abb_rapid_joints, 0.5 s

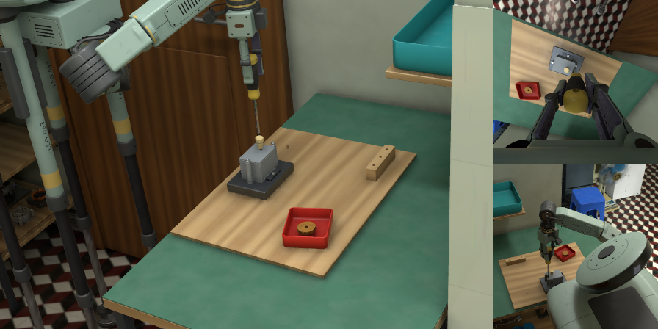R joints 55 111 -60 109 -59 110 -134, 608 38 265, 0 -1 -100, -33 94 -1, 31. Torso joints 611. Base. Camera 1503 -1283 1008, -49 70 -52, 85 52 -11
MoveAbsJ [54.7,110.8,-59.5,108.9,-58.9,109.7,-134.0], vmax, fine, tool0;
g_MoveTo 30.8;
Set_torso [610.8];
Set_base [0.0,0.0,0.0];

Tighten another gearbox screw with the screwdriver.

MoveAbsJ [58.0,115.9,-63.5,109.7,-55.8,103.5,-108.8], vmax, fine, tool0;
g_MoveTo 0.0;
Set_base [0.0,-0.2,0.0];
